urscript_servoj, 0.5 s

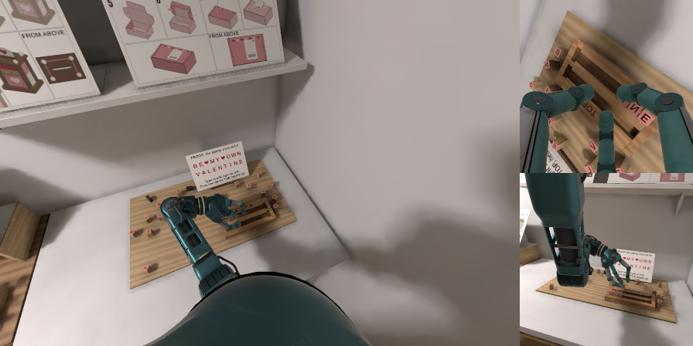R joints -45 22 83 -79 -112 -105, 455 123 107, 19 -54 -82, -43 71 -56, 31, tips 0 -25 152, 20 12 152, -20 12 152. Torso joints 674. Base. Camera 107 7 785, 64 6 -76, 9 -100 0
servoj([-0.7798, 0.3810, 1.4438, -1.3732, -1.9462, -1.8358])
rq_move(201)
set_thumb([0.000, -0.025, 0.152])
set_index([0.020, 0.012, 0.152])
set_middle([-0.020, 0.012, 0.152])
set_torso([0.674])
set_base([0.000, 0.000, 0.0000])

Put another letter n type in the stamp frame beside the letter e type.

servoj([-0.7819, 0.3816, 1.4384, -1.3728, -1.9469, -1.8304])
rq_move(200)
set_middle([-0.021, 0.012, 0.153])
set_base([0.003, 0.000, 0.0992])
